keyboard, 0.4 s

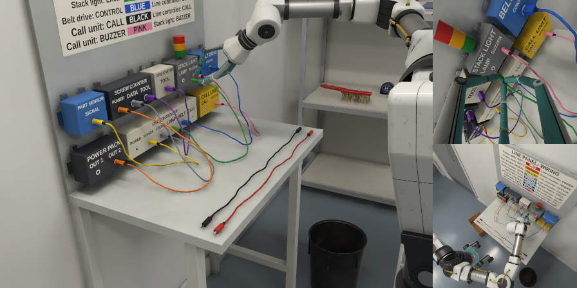R -60 378 1344, -66 64 38, 56 76 -32, 13, tips 0 -24 200, 7 1 197, -7 1 197. Base. Camera 584, -2 41 91, 100 4 0

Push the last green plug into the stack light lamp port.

> a1 x3
